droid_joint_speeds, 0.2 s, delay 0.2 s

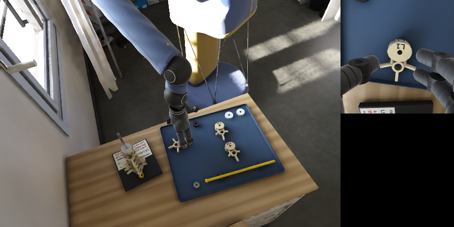R joints 30 117 -51 111 -65 15 124, 372 -819 82, 0 -1 -100, 88 -47 1, 51, tips 0 -37 177, 15 36 179, -15 36 178. Torso joints 504. Base. Camera 742 -1154 935, -46 37 -81, 74 67 -11

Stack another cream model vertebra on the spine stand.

[0.00, 0.00, 0.00, 0.00, 0.00, 0.00, 0.00, 0.67, 0.000, 0.000, 0.000, 0.000, 0.000, 0.000, 0.000, 0.000, 0.000, 0.000, 0.000, 0.000, 0.00]
